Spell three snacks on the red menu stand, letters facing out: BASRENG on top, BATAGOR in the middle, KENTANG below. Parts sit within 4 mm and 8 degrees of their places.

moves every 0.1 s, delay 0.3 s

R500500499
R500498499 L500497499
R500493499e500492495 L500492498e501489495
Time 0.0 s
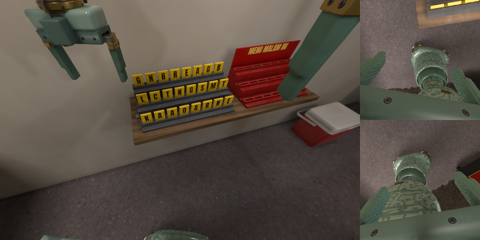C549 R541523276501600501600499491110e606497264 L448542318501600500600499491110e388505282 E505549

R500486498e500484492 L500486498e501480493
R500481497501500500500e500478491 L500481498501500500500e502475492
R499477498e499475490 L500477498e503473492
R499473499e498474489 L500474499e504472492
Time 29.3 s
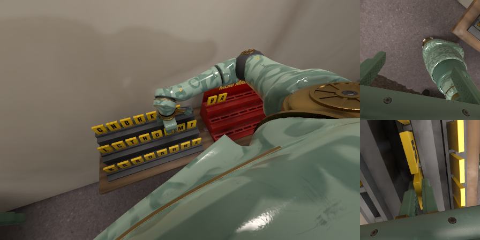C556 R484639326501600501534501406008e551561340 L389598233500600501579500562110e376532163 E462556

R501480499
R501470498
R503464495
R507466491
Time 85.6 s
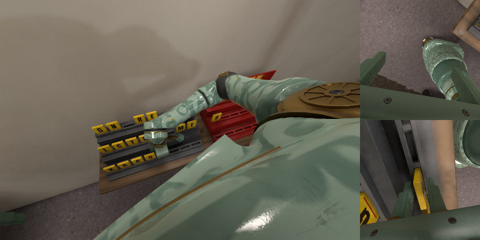C556 R476652303500600501534501406023e538576334 L389598233500600501579500562110e376532163 E462556

hold
R501499499
R501496499
R500493500
R500488500
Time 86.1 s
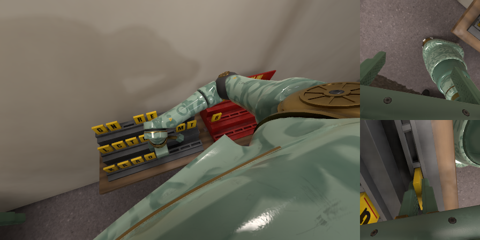C556 R476652303500600501533501406008e538576334 L389598233500600501579500562110e376532163 E462556

R501480500
R501470498500499500500
R503464494
R507467488
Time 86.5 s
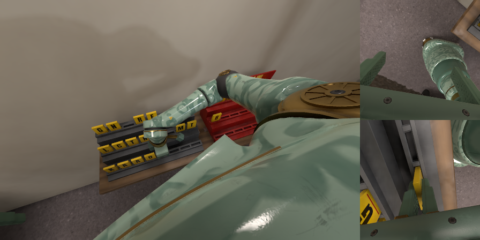C556 R476648303500600501533501406008e538573335 L389598233500600501579500562110e376532163 E462556

R515474489
R526482500
R536487512
R542491520
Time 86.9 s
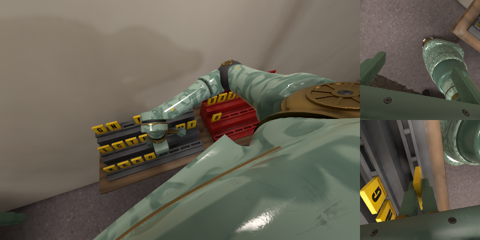C556 R478634299500600501534501406008e539567339 L389598233500600501579500562110e376532163 E462556

R544492525
R545493527
R545493527
R545493526
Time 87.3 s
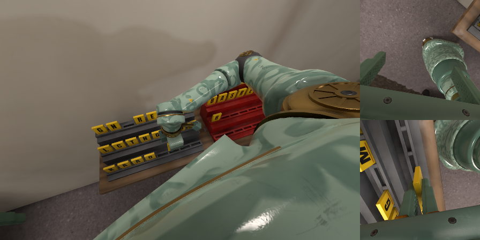C556 R494628305500600501534501406008e560559340 L389598233500600501579500562110e376532163 E462556

R544492526
R545492527
R545493527
R545493526
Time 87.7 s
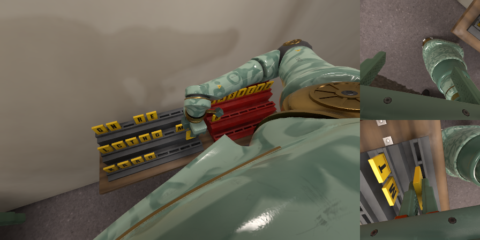C556 R514625317500600500534500406008e585549332 L389598233500600501579500562110e376532163 E462556

R545492526
R544492527
R544493527
R543495527
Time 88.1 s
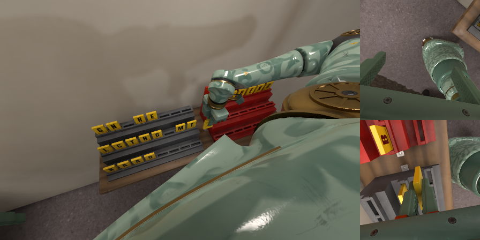C556 R534622329500600500534500406008e603538318 L389598233500600501579500562110e376532163 E462556

R537499526
R525507525
R513516522
R504526516
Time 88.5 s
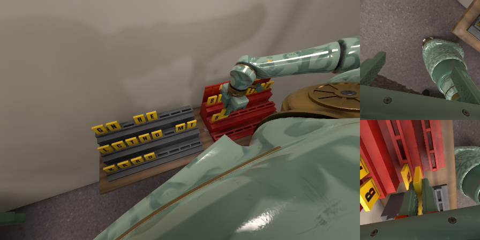C556 R553620341500600500534500406008e610532308 L389598233500600501579500562110e376532163 E462556

R499530510
R498525504
R499517500
hold
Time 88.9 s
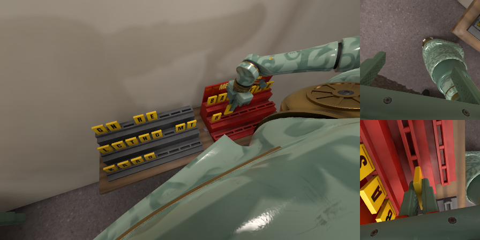C556 R559628349501600499534499406008e607535313 L389598233500600501579500562110e376532163 E462556

hold
R500499500
hold
R500501500
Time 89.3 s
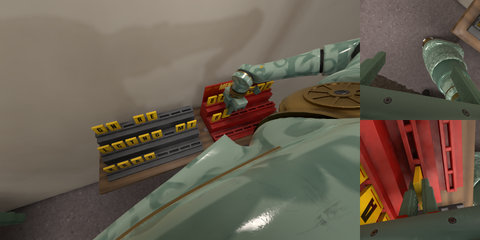C556 R558635349501600500534499406008e605536315 L389598233500600501579500562110e376532163 E462556

R500504500500501499500
R500508500
R500510501
R500510500
